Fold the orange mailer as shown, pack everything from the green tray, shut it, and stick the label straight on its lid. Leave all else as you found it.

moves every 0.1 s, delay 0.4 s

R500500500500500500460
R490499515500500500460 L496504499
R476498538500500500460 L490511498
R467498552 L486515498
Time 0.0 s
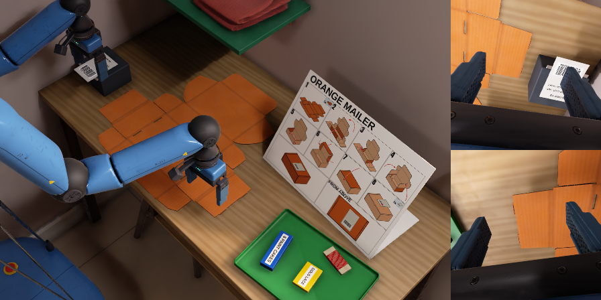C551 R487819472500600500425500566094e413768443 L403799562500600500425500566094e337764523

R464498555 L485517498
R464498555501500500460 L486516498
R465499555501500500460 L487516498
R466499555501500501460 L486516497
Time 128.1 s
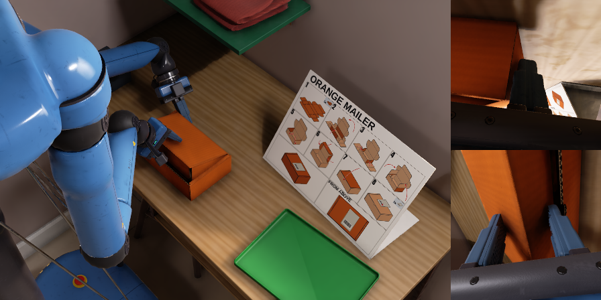C551 R462820508540583538440556443054e437774406 L471836543539570441583500555000e397760526

R497515497496500504500
R500517499
R501515501
R501513501
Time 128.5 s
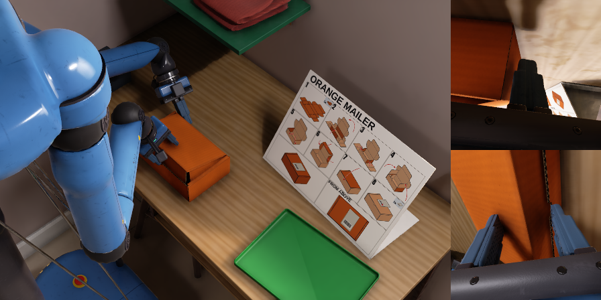C551 R458821505528592527433539437068e437774409 L471836543539570441583500555000e397760526

R501511501
R500507500
hold
hold
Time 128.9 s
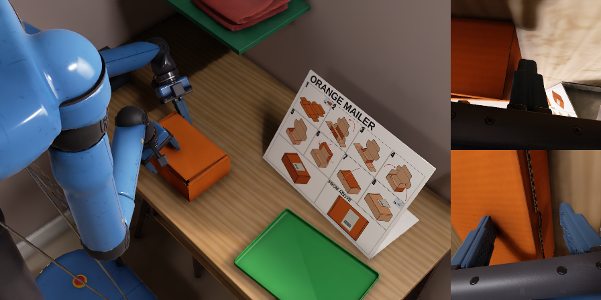C551 R457828504525594524432535435080e437774410 L471836543539570441583500555000e397760526

hold
R499491499 L499490512500492500500
R499478499 L497481523500485500500
R497465498502500498500 L491477523500486500500
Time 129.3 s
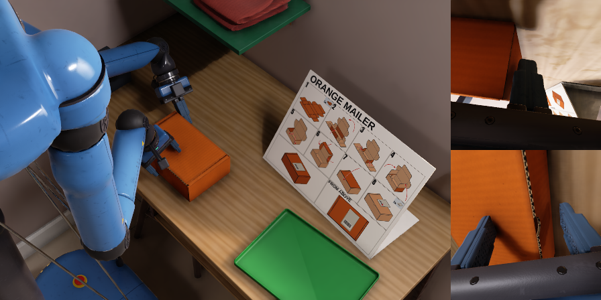C551 R457830505526593525432536436080e437774410 L471836543539570441583500555000e397760526

R494462495504500495500 L486477518500489500500
R495476495503500496500 L484477516500491500500
L486479515500492500500
L492488509500495500500
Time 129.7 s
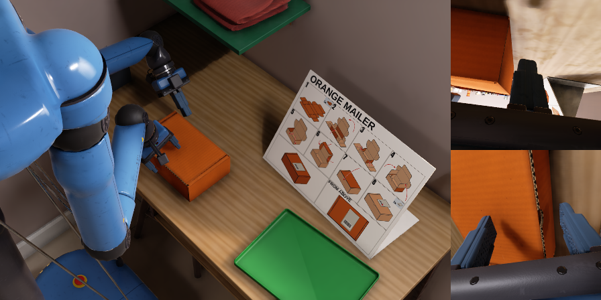C551 R457824504526593525432536436080e437774410 L470830550547571447575500566000e393763525

R501500501 L498497503
hold
L500500500
hold
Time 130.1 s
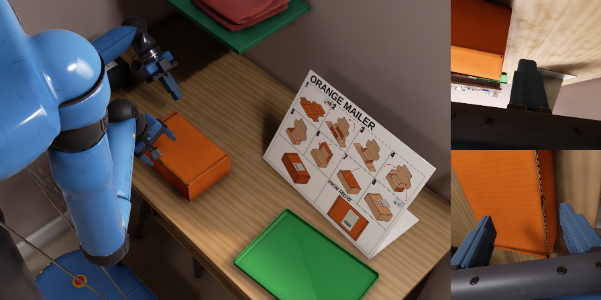C551 R455815503530591528434541437080e437774407 L463821556554571454565500576000e385766521

hold
R499499499
hold
R499500500
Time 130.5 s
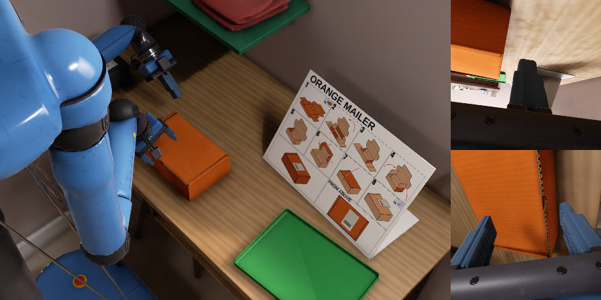C551 R456815503530591528434541437080e437774407 L463821557554571454565500576000e385767520

hold
hold
hold
L500485500500500500526
L500470500
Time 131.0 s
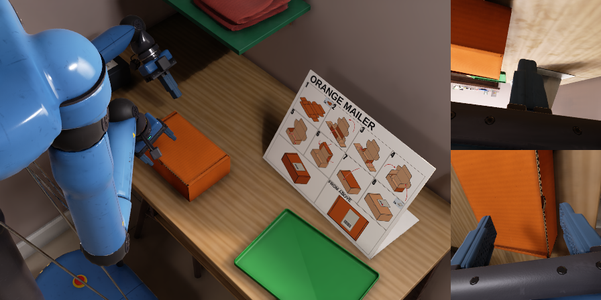C551 R455815503530591528434541437080e437774407 L463821557554571454565500576000e385767520

L500466500
L500469499
L500481499
hold
hold
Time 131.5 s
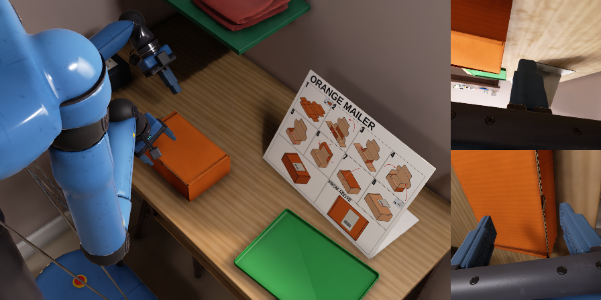C551 R455815503530591528434541437080e437774407 L463814557554571454565500576000e384767520

L500500500
hold
hold
B498498500
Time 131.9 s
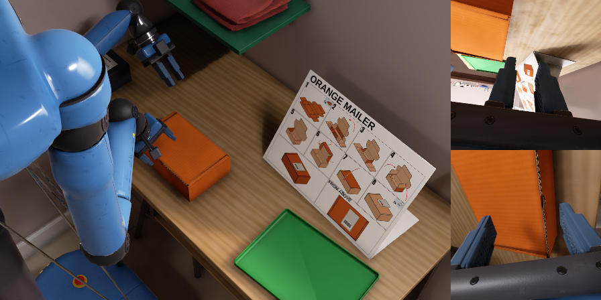C551 R455815503530591528434541437080e437774407 L463806557554571454565500576026e384767519

B490493500
R500499499 B479486500
B469480500
B462475500
B457473501
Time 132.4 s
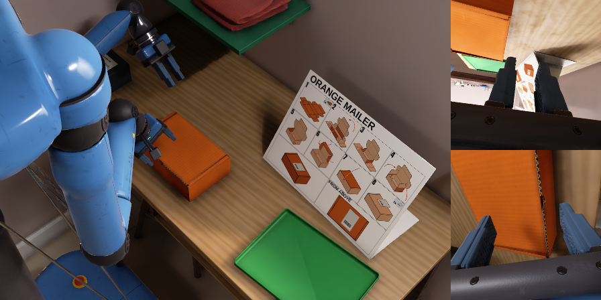C551 R455815502530591528434541437080e437774407 L463806556554571454565500576026e384767519

B457472501
B460474500
B466478500
B475484500
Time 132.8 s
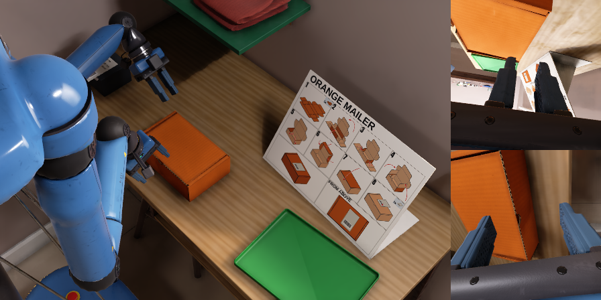C551 R451815485530591528434541437080e434774393 L459806539554571454565500576026e381767505

B485490500
hold
hold
hold
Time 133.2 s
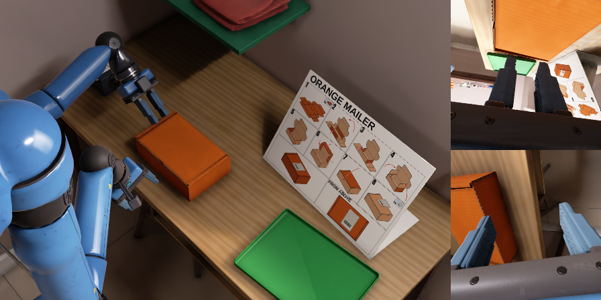C551 R446815465530591528434541437080e429774372 L454806519554571455565500576026e375767484

hold
hold
hold
hold
